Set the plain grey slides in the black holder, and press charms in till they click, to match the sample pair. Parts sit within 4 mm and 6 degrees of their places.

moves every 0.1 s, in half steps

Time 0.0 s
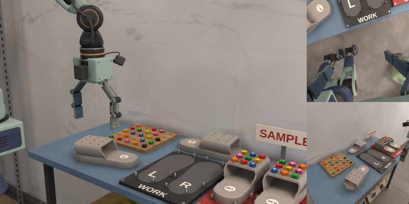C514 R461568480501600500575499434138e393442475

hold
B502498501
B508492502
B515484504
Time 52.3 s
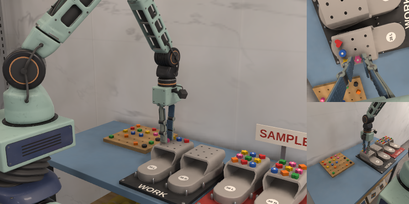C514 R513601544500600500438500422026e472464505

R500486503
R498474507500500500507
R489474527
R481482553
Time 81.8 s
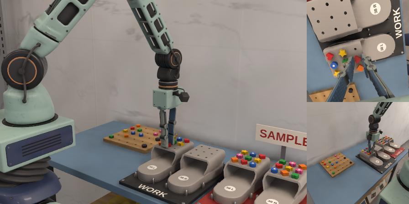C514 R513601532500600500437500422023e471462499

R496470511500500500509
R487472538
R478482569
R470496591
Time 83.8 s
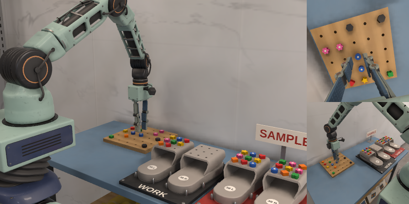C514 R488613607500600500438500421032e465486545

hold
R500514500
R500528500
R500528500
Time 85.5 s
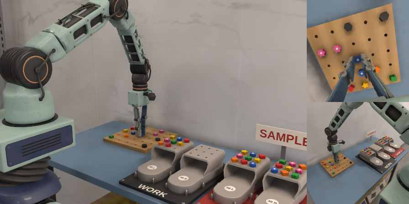C514 R488619607500600500438500422019e466489547

hold
R500492500
R500478500
R504464489
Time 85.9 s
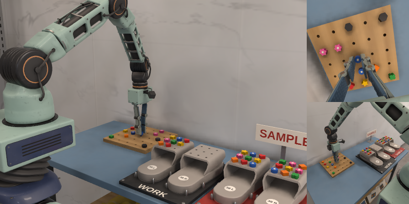C514 R488616607500600500438500421018e466487546

R512454467
R523452443
R530456422
R537460409e514452432
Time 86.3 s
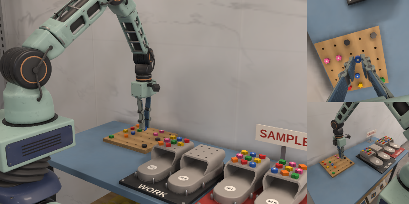C514 R493606593500600501438501421018e466477537

R537464403
R537468403
R536472404
R537474403498502501500
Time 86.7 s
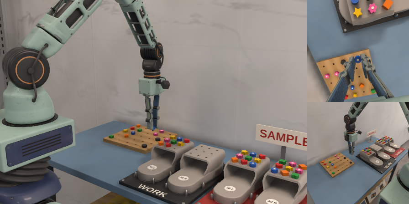C514 R501599572501600500438501421018e467468522

R539476402
R537480403e504476435
R536482401
R538482400
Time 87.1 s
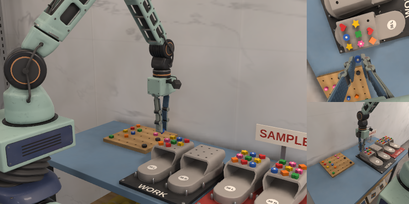C514 R509595554500600500438501422018e468462508

R539484402
R537490406
R532498418498502501500
R524504437
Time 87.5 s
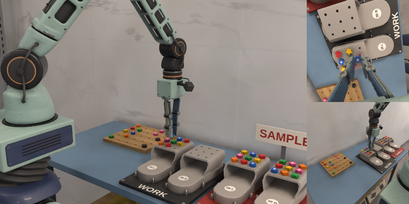C514 R517593532500600500437500422018e468459497

R514510460
R508512478
hold
hold
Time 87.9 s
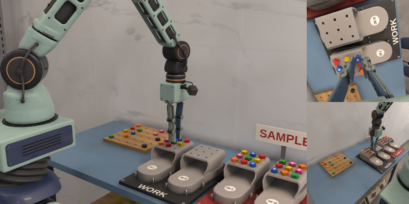C514 R519595528500600500437500422018e469460495

hold
R500512500
R500524500e516512497
R498526501
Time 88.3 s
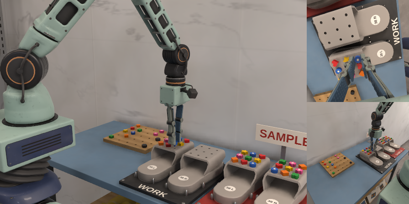C514 R519598528500600500437499422018e471462495

R500520500
R500518500
R500518500
R500518500
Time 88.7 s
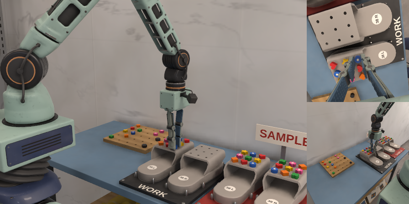C514 R519601528500600500437500423018e473464496

R500516500
R500518500
hold
hold
R498510501
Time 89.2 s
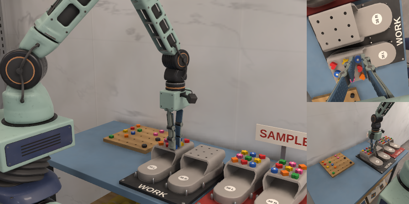C514 R519601528500600500437500422018e473464496

R498502501500500500510
R498500501500498500505
hold
hold
R502498499
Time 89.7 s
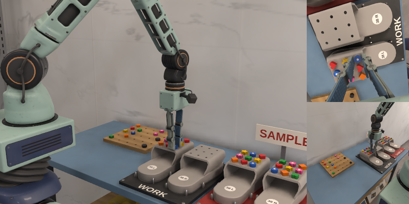C514 R519601528500600499437500422024e473463496

R501484502
R498470510500502500509
R488466536
R477474564500500500500
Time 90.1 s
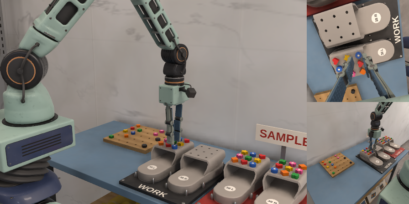C514 R517596531500600500437500423031e470461497

R472486587
R467498596
R465508600e503516549
R466512602
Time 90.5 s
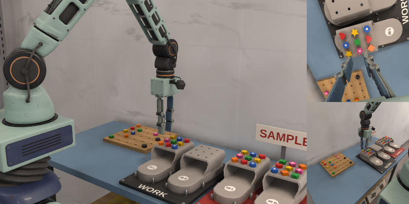C514 R511595551500600499437500422033e468462507

R467516599
R466518602
R467520599502498499500
R467522599
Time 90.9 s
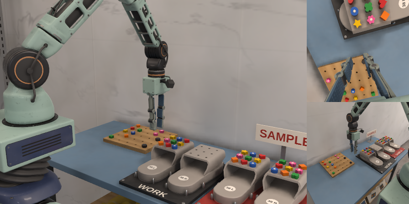C514 R503599573500600499437500422033e468468521

R467522599
R467524599
R465526600e498546561
R467526599
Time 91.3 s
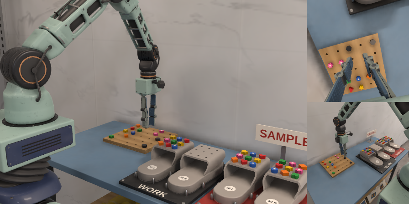C514 R496604595500600499438499422033e467477535

R468526598
R467528599
R471528588502498499500
R477526570
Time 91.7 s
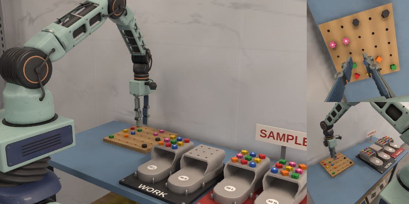C514 R489610615500600499438499422033e464489548

R483520549
R490514532
R495508517
hold
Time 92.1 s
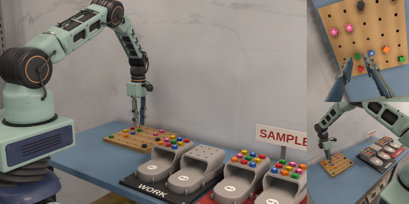C514 R486613623500600499438500421033e462495554

hold
hold
R502512499
R502526499
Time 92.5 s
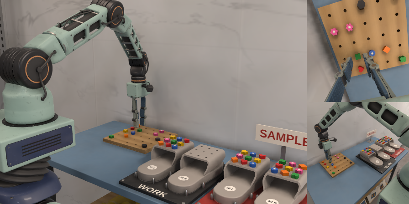C514 R486614623500600500438500421033e462495554

R502528499
R500520500
hold
R500502500
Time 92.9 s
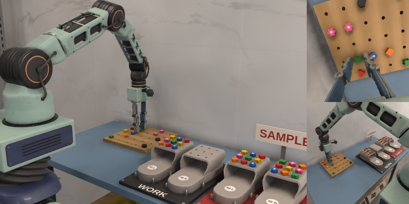C514 R486618623500600500438500421033e463498555

R499500498500500500476
hold
R500500500
hold
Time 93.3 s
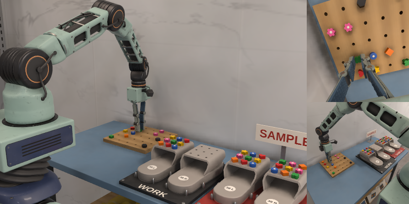C514 R486618622500600500438500421018e463498555

hold
hold
R500498500
R500486500
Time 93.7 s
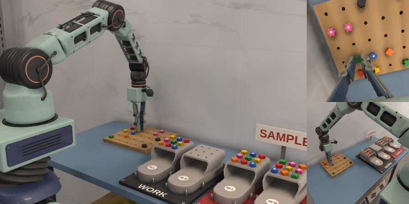C514 R486618623500600500438500421017e463498555

R502470499
R510456484e508468475
R521450462
R538454439
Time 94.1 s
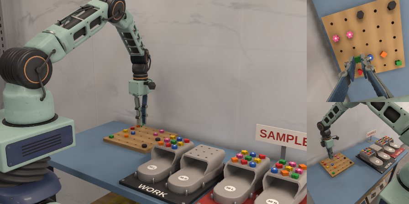C514 R490609617501600500438501421017e464491550

R547460424
R553468416
R557472411
R554478410
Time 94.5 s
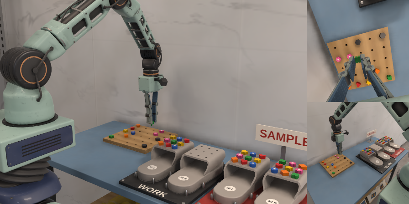C514 R501602599501600500438501421017e468480538

R554480410498502501500e525472439
R554482410
R555484409
R555486409
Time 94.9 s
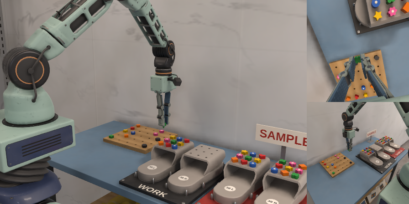C514 R513598579501600500438501422017e472474524

R555486412
R555488412
R555488409
R555490409e520494442
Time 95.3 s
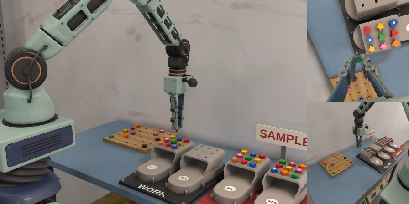C514 R525595560501600500438500422017e475471513

R557490408
R557494408
R555494412
R548496423
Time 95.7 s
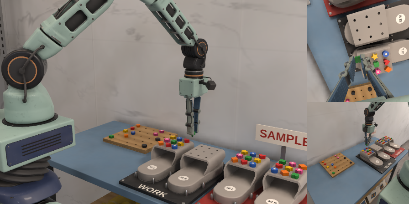C514 R537594540500600500438500422017e479470502

R541498433
R531502452
R519504469
R509504485
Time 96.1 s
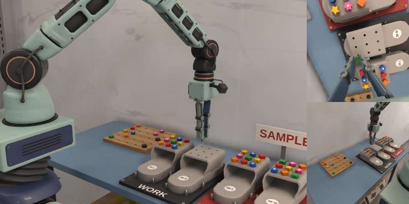C514 R543594531501600500438500422017e481472496

hold
R500500500
hold
R500502500501500502500
R498512501
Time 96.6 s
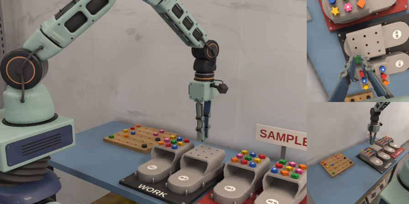C514 R543594531501600500438500422017e481472496

R497524503
R498524501
R500518500
R499518498
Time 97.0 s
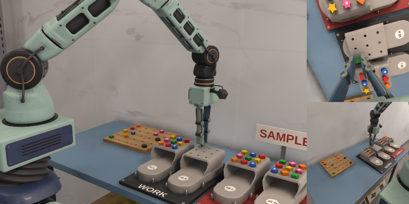C514 R543599531500600500438500422017e483474497

R498520501
R500518500e509512498
R500518500e507512497
R500518500e507510499
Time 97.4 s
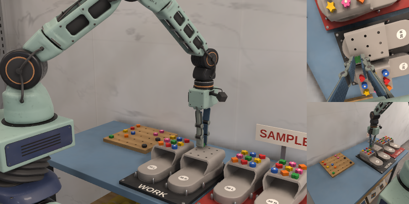C514 R543601531500600500438500422017e484476496

Re506508501
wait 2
R500510500
R500502500500500500510
R500500500500500500506
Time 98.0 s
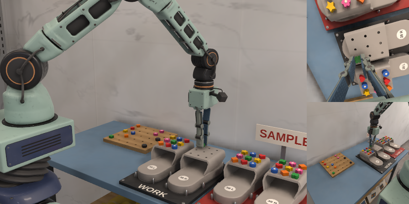C514 R542601531500600500438500422020e484475496

hold
hold
R500496500
R500484503
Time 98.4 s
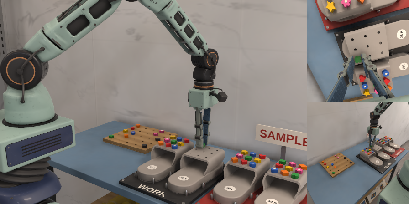C514 R543601531500600500438500422023e484475496

R496470508500502500509
R484468531
R470474558
R460488581
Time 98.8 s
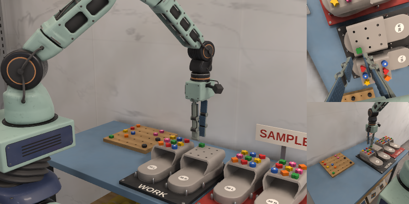C514 R539595538501600500437501422032e480472499

R456500592
R454510593500498500500e495508548
R454516593e498512548
R454520593e496516552
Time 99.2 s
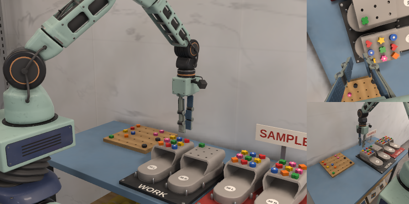C514 R529596558500600500438500422032e478473510

R454522593
R455524590
R455526590
R456528592
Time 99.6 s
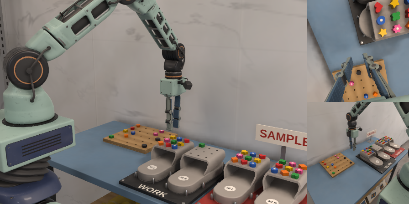C514 R519601578500600500438500422032e476478523

R455528590
R455530590
R458530588e488542556
R462530577e491542549
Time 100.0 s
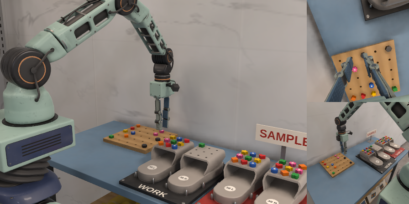C514 R509608597500600500438500422032e474486537

R467528565502498499500e488536543
R476522547e491526530
R485516530
R494508512
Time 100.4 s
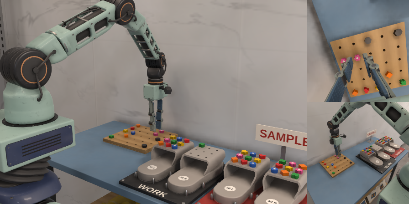C514 R504613608500600500438500421032e472493544

R498502504
hold
hold
R502514499
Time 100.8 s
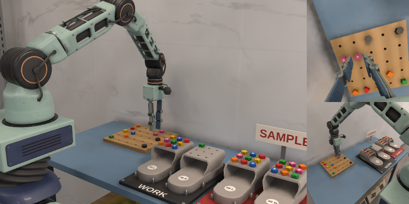C514 R504613609500600500438500421032e472493544

R503528500
R501528502
R500518500
R500508500
